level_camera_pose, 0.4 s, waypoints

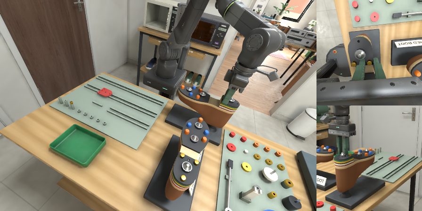R 328 321 447, 0 100 0, -43 0 -90, 20. Base. Camera 541, 10 66 74, 99 -15 0
R582580362500600500457500410020 B500500500

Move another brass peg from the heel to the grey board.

R582580362499600500458500409000
